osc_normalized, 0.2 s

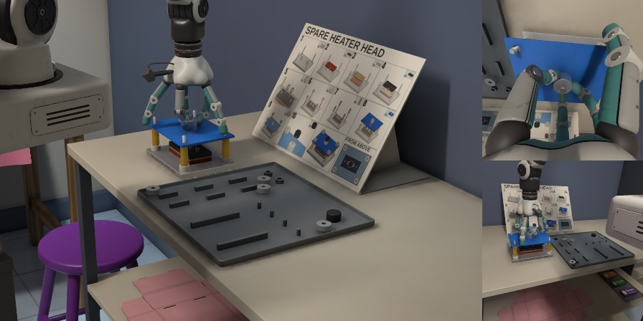R 557 199 95, 0 0 -100, 87 49 0, 26, tips 0 -20 146, 90 -29 145, 13 17 146, -13 17 146, -90 -29 145. Base. Camera -484 -1125 645, 63 69 -36, 74 -67 1

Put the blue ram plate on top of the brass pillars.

[0.003, 0.003, -0.010, 0.000, 0.000, 0.000, 0.86, 0.000, -0.008, 0.006, 0.000, 0.000, 0.000, 0.007, 0.012, 0.009, -0.006, 0.009, 0.011, 0.000, 0.000, 0.000, 0.000, 0.000, 0.000]
